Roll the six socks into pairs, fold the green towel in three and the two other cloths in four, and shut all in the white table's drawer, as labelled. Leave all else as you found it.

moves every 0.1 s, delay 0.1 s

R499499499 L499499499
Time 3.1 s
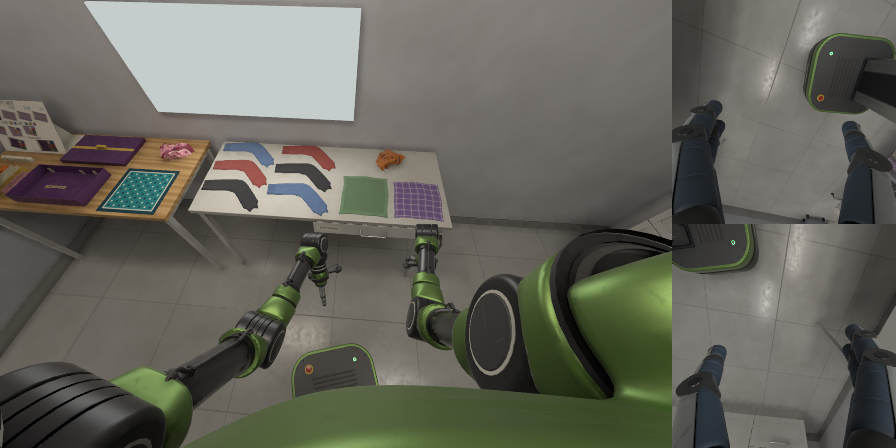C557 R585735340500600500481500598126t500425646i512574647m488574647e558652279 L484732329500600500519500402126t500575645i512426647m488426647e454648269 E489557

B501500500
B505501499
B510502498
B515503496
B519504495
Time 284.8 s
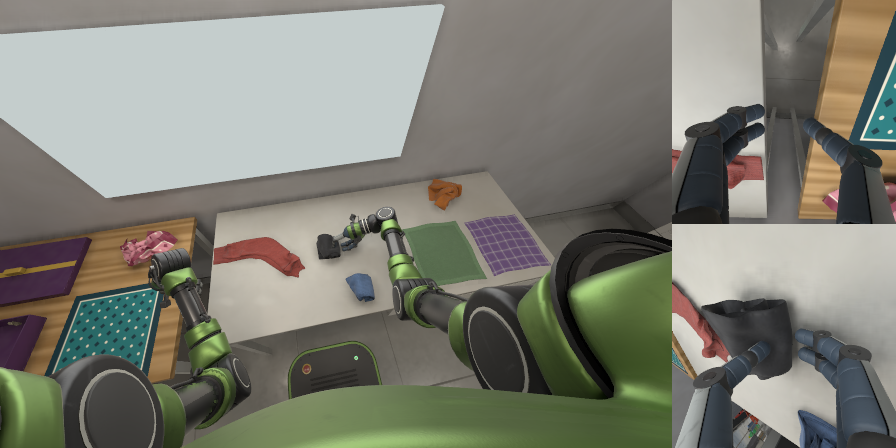C557 R504717365449585491584552514027t500477646i512520647m488522647e551648292 L369703313500600500401500484042t500530645i512471647m488471647e437655245 E489557

R500503500t500505500i500494500m500495500
Rt500505500i500494500m500495500
Rt500505500i500494500m500495500
Rt500506500i500494500m500495500
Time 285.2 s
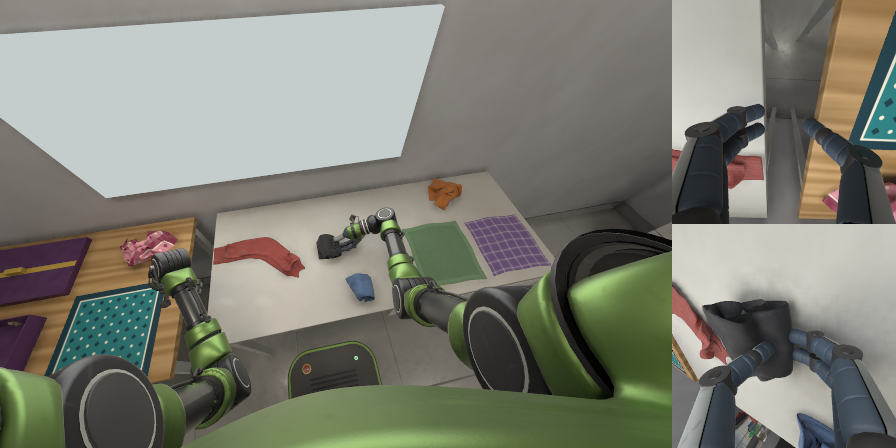C557 R504718366449585491584552514016t500482646i512513647m488516647e551648292 L369703313500600500401500484042t500530645i512471647m488471647e437655245 E489557

Rt500506500i500494500m500495500
Rt500506499i500493499m500495500
Rt500507499i500493499m500495500
Rt500507499i500493499m500494500
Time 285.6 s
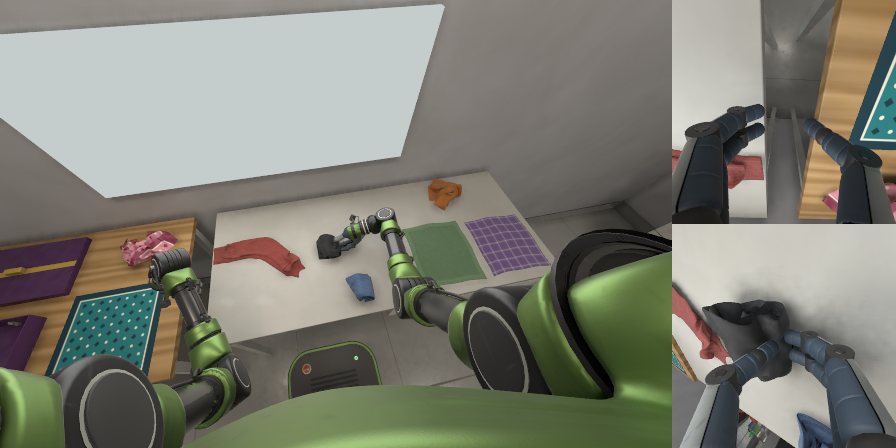C557 R504718366449585491584552514007t500486646i512508648m488512647e551648292 L369703313500600500401500484042t500530645i512471647m488471647e437655245 E489557

Ri500493499m500494499
Rt500506500i500494499m500493499
Rt500501499m500493499
Rt500501499m500493499
Rm500492499
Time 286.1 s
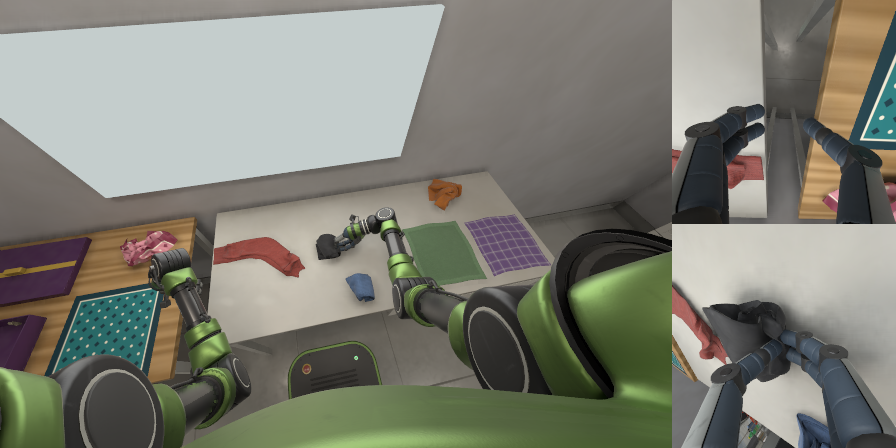C557 R504718366449585491584552514000t500489647i512504648m488508648e551648292 L369703313500600500401500484042t500530645i512471647m488471647e437655245 E489557

Rt500512496i500492496m500492496
Rt500521490i500485492m500486492
R500498499500500499500t500529484i500479488m500480488
R500494499501500495500
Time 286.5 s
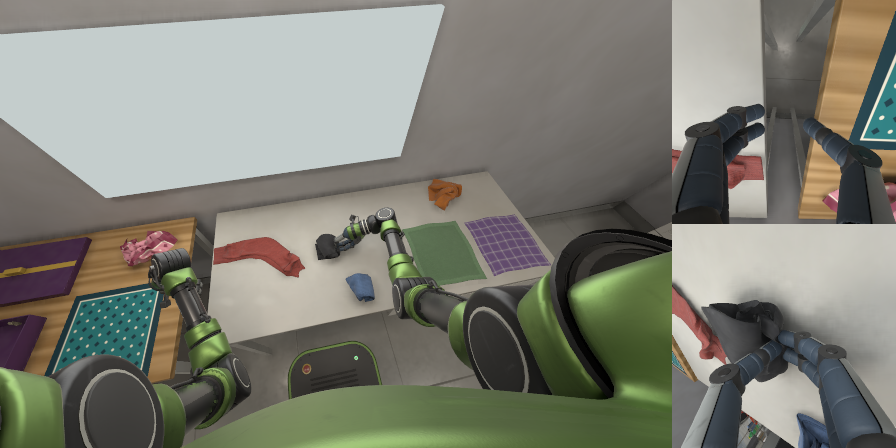C557 R504718366449585491584552514000t500490646i512502647m488505647e551648292 L369703313500600500401500484042t500530645i512471647m488471647e437655245 E489557

R500489498502500490500t500526485
R500484498503500486500
R500480498503500483500
R502479499503500481500
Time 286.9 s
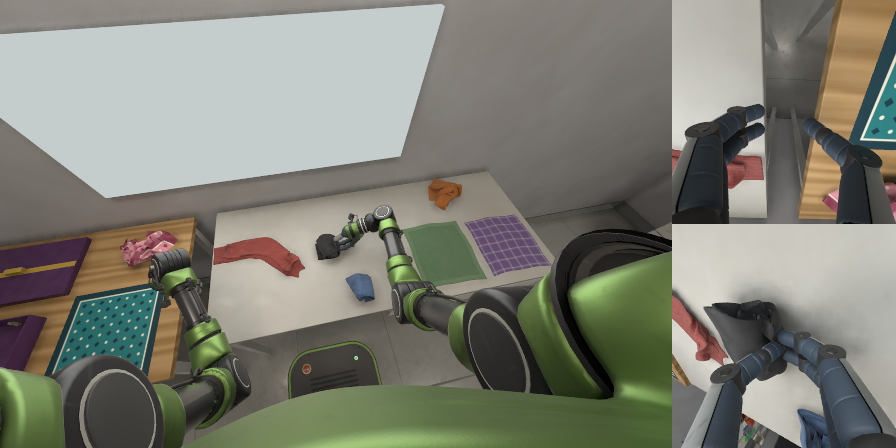C557 R504715365458591493590542515000t500491645i512502647m488505647e549650287 L369703313500600500401500484042t500530645i512471647m488471647e437655245 E489557

R505481499503500481500
R510484500503500484500
R514488500502500487500
R518491501501500490500
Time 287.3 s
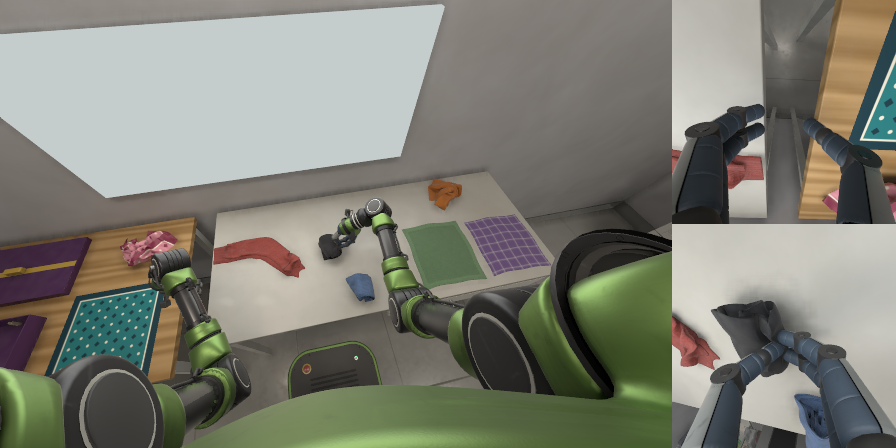C557 R506710366476597496596524516000t500491645i512502647m488505647e548651285 L369703313500600500401500484042t500530645i512471647m488471647e437655245 E489557

R519493501501500491500
R519494501502500490500
R519496500502500489500
R519497500502500488500
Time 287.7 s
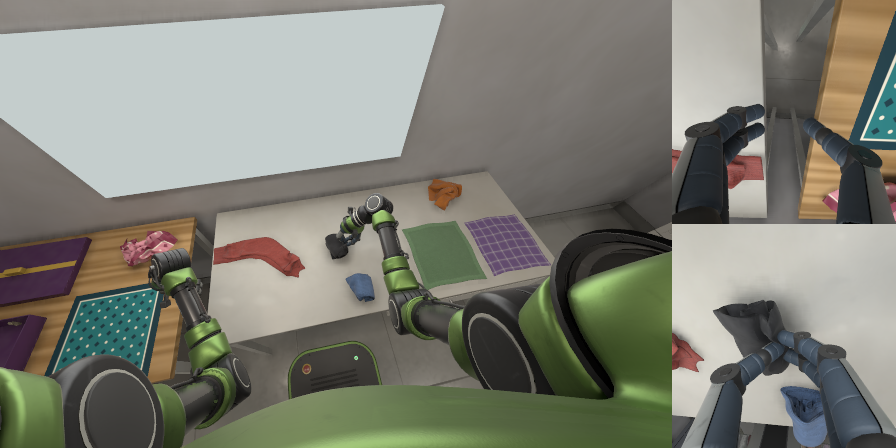C557 R512707366487599498598513516000t500492645i512502647m488505647e548651284 L369703313500600500401500484042t500530645i512471647m488471647e437655245 E489557

R519497500502500487500
R518498500502500486500
R513499500503500484500
R504500498503500481500
